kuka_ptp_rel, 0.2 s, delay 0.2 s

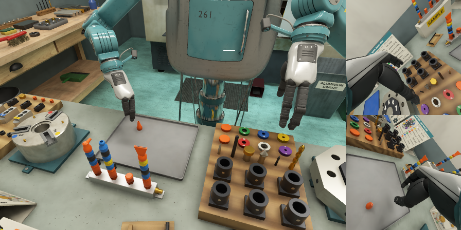R joints 15 53 -29 121 52 -61 0, 395 -223 126, 1 0 -100, 75 66 0, 19, tips 15 23 124, 15 71 126, 6 43 74. L joints 39 40 -37 134 31 -105 53, 417 193 248, 0 0 -100, -100 0 0, 96, tips 15 12 123, 21 -106 124, 4 -106 125. Torso joints 431. Base. Camera 844 64 533, -74 -23 -63, -28 96 -2

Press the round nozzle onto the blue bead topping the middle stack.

R: PTP_REL {A1 -4.80, A2 -0.62, A3 -0.15, A4 -0.79, A5 -4.81, A6 3.93, A7 1.36}
R: GRIP(18.9)
